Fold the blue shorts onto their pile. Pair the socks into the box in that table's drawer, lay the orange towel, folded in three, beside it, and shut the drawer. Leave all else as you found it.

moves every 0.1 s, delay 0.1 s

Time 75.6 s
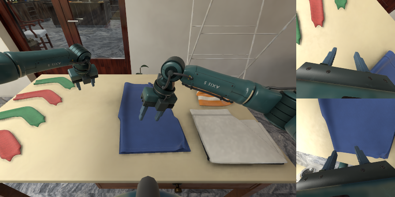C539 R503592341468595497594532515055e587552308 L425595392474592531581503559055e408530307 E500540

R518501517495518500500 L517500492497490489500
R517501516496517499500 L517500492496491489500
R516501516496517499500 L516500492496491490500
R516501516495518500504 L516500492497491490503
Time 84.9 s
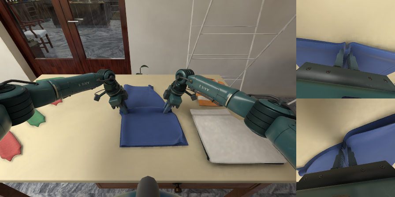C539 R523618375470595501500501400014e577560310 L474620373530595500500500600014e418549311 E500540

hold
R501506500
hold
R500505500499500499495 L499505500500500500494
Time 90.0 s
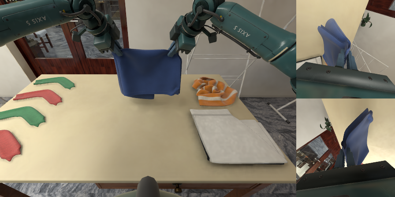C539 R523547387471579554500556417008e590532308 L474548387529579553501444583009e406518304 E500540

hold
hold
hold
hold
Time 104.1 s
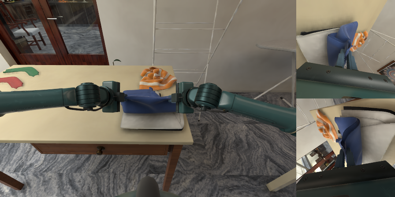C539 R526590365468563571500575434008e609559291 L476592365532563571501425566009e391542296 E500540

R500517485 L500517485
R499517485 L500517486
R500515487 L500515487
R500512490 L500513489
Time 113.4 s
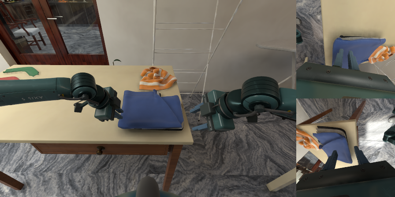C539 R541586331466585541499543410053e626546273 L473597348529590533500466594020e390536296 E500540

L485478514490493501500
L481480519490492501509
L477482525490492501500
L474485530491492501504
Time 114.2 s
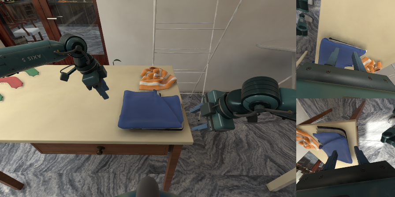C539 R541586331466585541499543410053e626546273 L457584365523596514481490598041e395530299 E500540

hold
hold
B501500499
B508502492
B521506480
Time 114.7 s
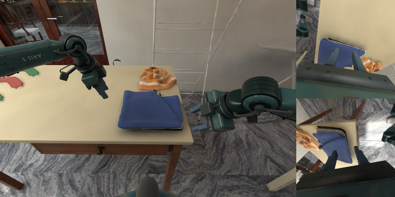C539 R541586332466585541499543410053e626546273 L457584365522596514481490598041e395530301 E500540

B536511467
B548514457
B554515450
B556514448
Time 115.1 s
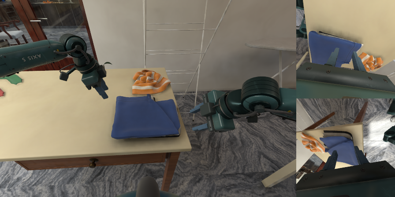C539 R541586331466585541499543410053e626546274 L457584365522596515481490598041e396530304 E500540

B552513452
B542511462
L500499499 B529508473
B513504487
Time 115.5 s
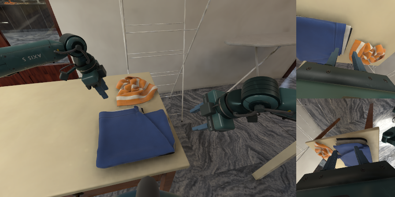C540 R541586331466585541499543410053e626546272 L457584365522596514481490598041e395530299 E500540

hold
hold
hold
hold
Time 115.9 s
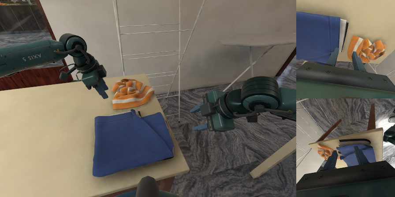C539 R541586332466585541499543410053e626546273 L457584365522596514481490598041e395530300 E500540

hold
hold
L499502505
L498504512499499500500
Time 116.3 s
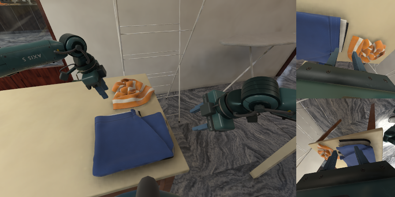C539 R541586331466585541499543410053e626546273 L457584365522596515481490598041e396530300 E500540

L497507518497499501500
L496510523497498501500
L497514526497498501500
L497518526496498502500
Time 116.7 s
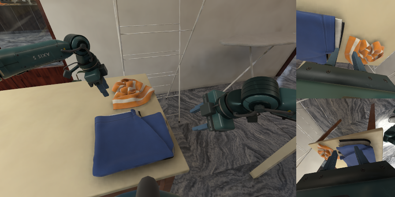C539 R541586331466585541499543410053e626546273 L455587373521597511479493598041e403533305 E500540

L500521521496498502500
L502525514497498501500
L503527509498499501500
L504529506
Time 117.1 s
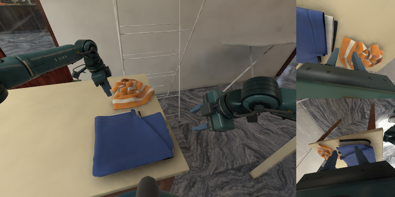C539 R541586331466585541499543410053e626546273 L456597381519598506476499597041e413538310 E500540

L506528505500500500500
L506525503
L504519502499499500500
L503514501
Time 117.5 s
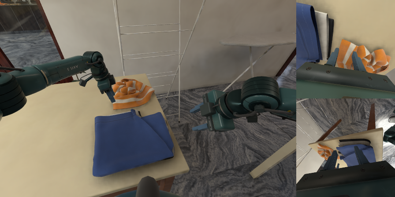C539 R541586331466585541499543410053e626546273 L458608383519598505476499597041e418543312 E500540

L502508501500500500500
hold
hold
hold
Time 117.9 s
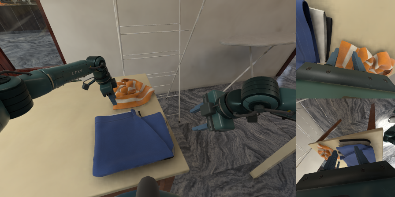C539 R541586331466585541499543410053e626546273 L459611383519598505476500597041e419544312 E500540

L501503499
L502508499
L502514498
L503516497500500499500
L503514497
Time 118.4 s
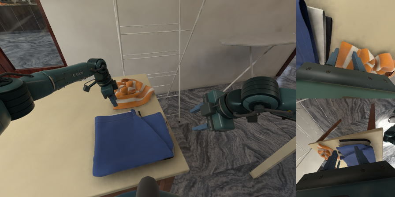C539 R541586331466585541499543410053e626546273 L459615382519598505476500597041e419547312 E500540

L502511498
L501505499
hold
hold
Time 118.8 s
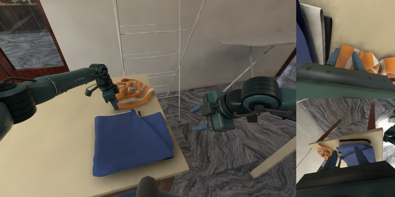C539 R541586331466585541499543410053e626546273 L460619381520598505476500597041e419548312 E500540

hold
L500501500
L500502500
L501503500
L501503500
L500504500
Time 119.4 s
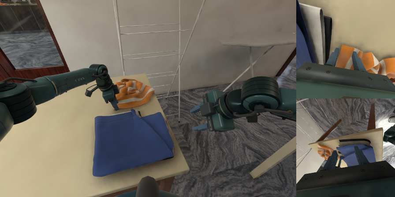C539 R541586331466585541499543410053e626546273 L460619382520598505476500597041e420549312 E500540

L500503500
hold
L500503500
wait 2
L500503500500500500494
hold
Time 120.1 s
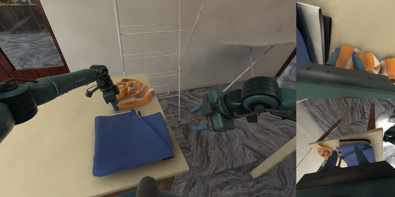C539 R541586332466585541499543410053e626546273 L460620382520598505476500597041e420549312 E500540

hold
hold
L501503499499500500494
hold
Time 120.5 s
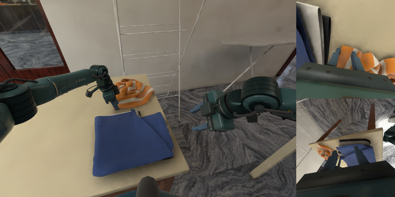C539 R541586332466585541499543410053e626546273 L460620382520598506476499597031e420549312 E500540

hold
hold
L500504498499500500494
hold
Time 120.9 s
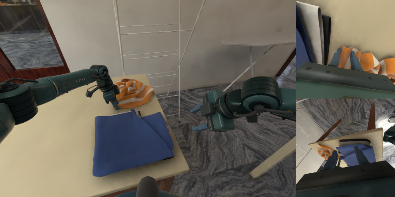C539 R541586332466585541499543410053e626546273 L460620382520598506476499597025e420549312 E500540

hold
L500503499
L500503499499500500494
hold
L500504498
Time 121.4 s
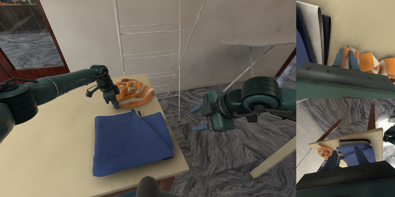C539 R541586332466585541499543410053e626546273 L460620382520598506476499597018e420549312 E500540

hold
L500504498499500500493
hold
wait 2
L500504499499500500496
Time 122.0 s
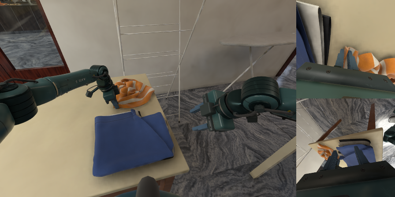C539 R541586332466585541499543410053e626546273 L460620382520598506476499597011e420549312 E500540

hold
hold
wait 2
L500503498
hold
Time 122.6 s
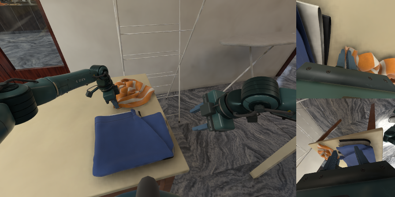C539 R541586332466585541499543410053e626546273 L460620382520598506476499597006e420549312 E500540

L500504499
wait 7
L500503499
hold
L500504499
hold
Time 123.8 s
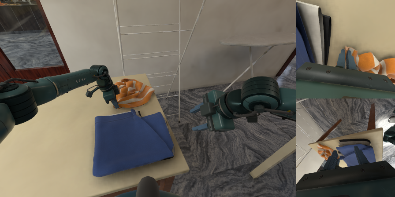C539 R541586332466585541499543410053e626546273 L460620382520598506476499597006e420549312 E500540

hold
L500503499
hold
L500504499
hold
hold
hold
L500503499
hold
L500504499
hold
hold
L500503499
hold
L500504499
hold
hold
hold
hold
L500503499
hold
hold
L500504499
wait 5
L500503499
hold
L500504499
hold
hold
L500503499
hold
L500504499
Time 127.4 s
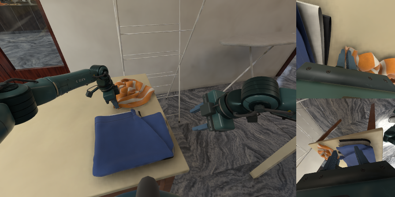C539 R541586332466585541499543410053e626546273 L460620382520598506476499597006e420549312 E500540

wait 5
L500503499
hold
hold
hold
L499499500500500500500
L498497500501500501500
L496494500502501501495
L493490501504501501500
L489489503504500500500
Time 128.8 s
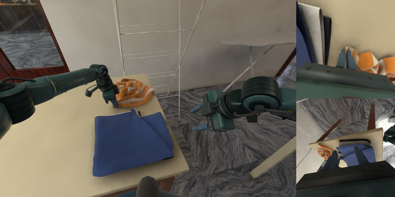C539 R541586331466585541499543410053e626546273 L459618382519598508477497597004e416547311 E500540

L485489503504500500500
L482491503505500499500
L480493503505500499500
L480495503504501499500
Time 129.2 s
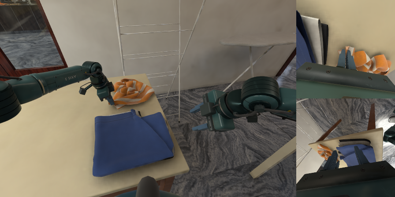C539 R541586331466585541499543410053e626546273 L453614383519597514476490597004e409545308 E500540

L482496503504501499500
L486498502
L489500501502500500500
L494500500
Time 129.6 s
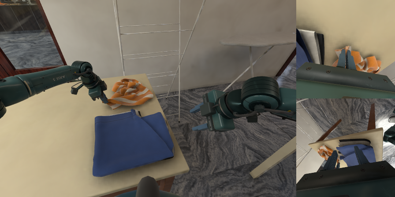C539 R541586331466585541499543410053e626546273 L446613384521596518477487596004e405545306 E500540

hold
hold
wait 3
B499503500
B498507500
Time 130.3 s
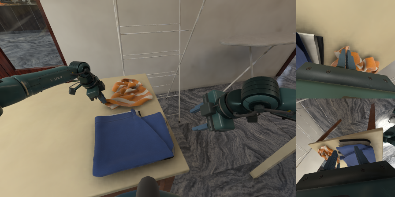C539 R541586331466585541499543410053e625546273 L445613384520596519477486596004e404545305 E500540

B497513501
B496518501
B495522501
B494526501
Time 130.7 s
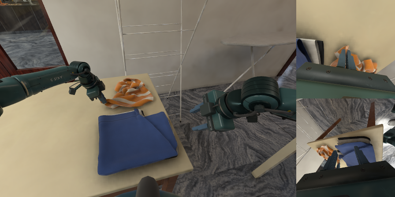C539 R541586331466585541499543410053e626546273 L445613384520596519477486596004e404545305 E500540

B493530501
B492532501
B492534502
B492537502
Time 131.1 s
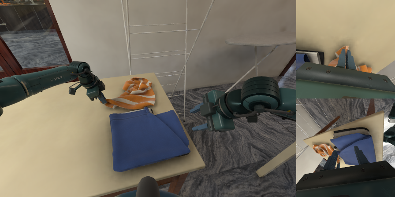C539 R541586331466585541499543410053e624546273 L445613384520596519477486596004e402545305 E500540

B491538502
B491538501
L500500500 B491538501
B491537501
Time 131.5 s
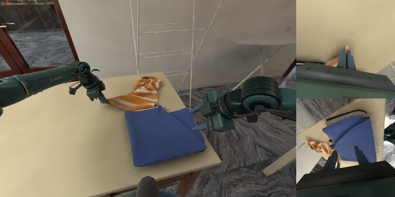C539 R541586332466585541499543410053e624546273 L445613384520596519477486596004e402545305 E500540

B492535502
B493532502
B493529501
B494526501
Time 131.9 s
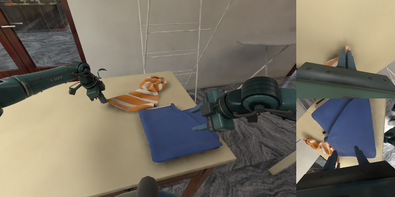C539 R541586331466585541499543410053e624546273 L445613384521596519477486596004e403545305 E500540

B495522501
B496517501
B497512500
B498508500
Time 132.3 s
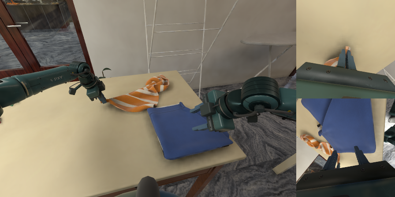C539 R541586331466585541499543410053e626546273 L445613384521596519477486596004e404545305 E500540

B499504501
B499504504
B499509509
B498517514
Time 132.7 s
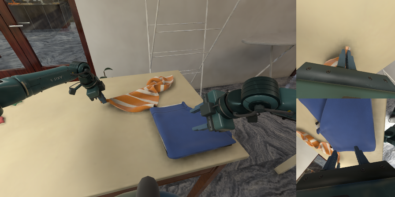C539 R541586331466585541499543410053e625546274 L445613384520596519477486596004e403545305 E500540

B497523520
B496528524
B495532527
B494534529
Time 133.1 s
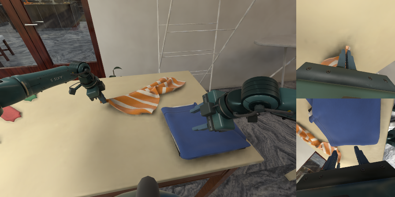C539 R541586331466585541499543410053e623546274 L445613384520596519477486596004e401545304 E500540

B494535530
B494535531
B495533529
B496530526
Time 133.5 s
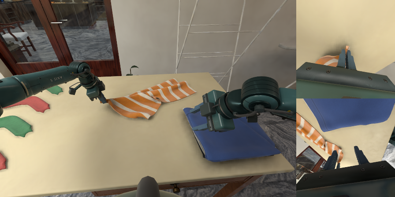C539 R541586331466585541499543410053e624546274 L445613384521596519477486596004e402545304 E500540

B496526522
B497520518
B498514513
B499507507
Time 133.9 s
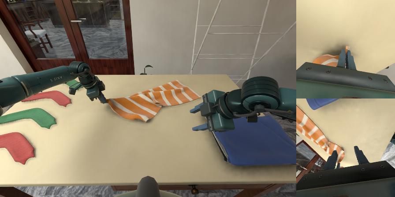C539 R541586331466585541499543410053e626546273 L445613384521596519477486596004e405545305 E500540

L501500501500499500500
hold
hold
L499500500
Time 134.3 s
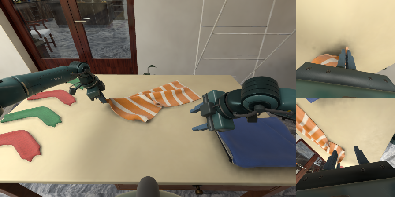C539 R541586331466585541499543410053e626546273 L445613384521596519477486596004e404545306 E500540

hold
hold
hold
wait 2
R495501503499501500500
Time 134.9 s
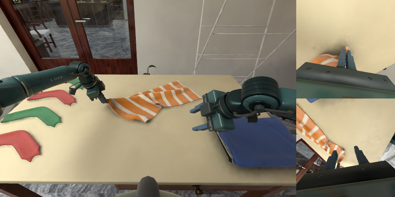C539 R541586331466585541499543410053e626546273 L445613384521596519477486596004e404545305 E500540

R490502506497502499500
R484503510495504498500
R479504513493506498500
R473505517491507498500
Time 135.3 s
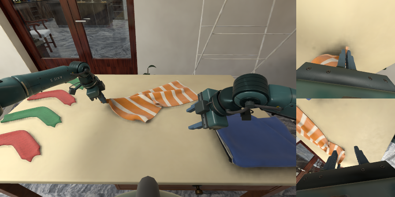C539 R536587335469587538495538408053e619548283 L445613384521596519477486596004e404545305 E500540

R469505520490508498500
R467506521490508497500
R467506521490508497497
R467506521490509497497
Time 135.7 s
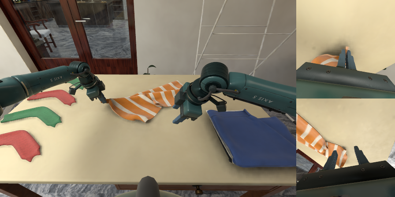C539 R523589343476593527486524404052e602549300 L445613384521596519477486596004e404545305 E500540

R467506521490509498500
R466506522490508498500
R468506521490508497500
R472506518491507497500
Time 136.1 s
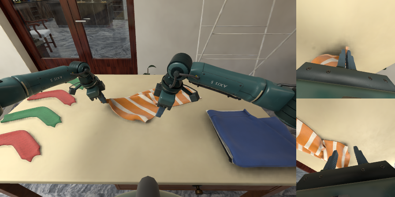C539 R509592352482597515474510404050e582549310 L445613384521596519477486596004e404545305 E500540

R476504515493506498500
R482503512495505499500
R488502509497504500500
R494501504
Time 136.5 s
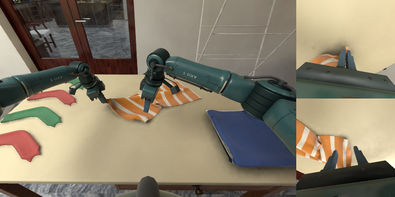C539 R500593358486599506467501406050e571548313 L445613384521596519477486596004e404545305 E500540

R498500501500500500500
hold
hold
hold
R502505505500502500494
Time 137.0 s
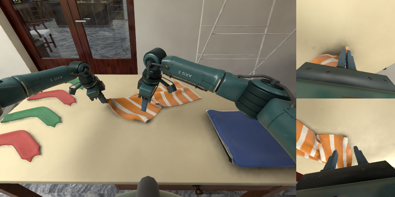C539 R499594359486599505465500406050e569548314 L445613384521596519477486596004e404545305 E500540

R504511510499504499482
R505518514499507499500
R506523517500509499483
R506526518500509499500
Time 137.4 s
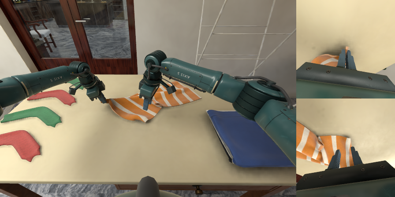C539 R501599363487599505458499409027e566551314 L445613384521596519477486596004e404545305 E500540

R504527517499509499493
R502527515500507499500
R501527513501505499500
R500524510
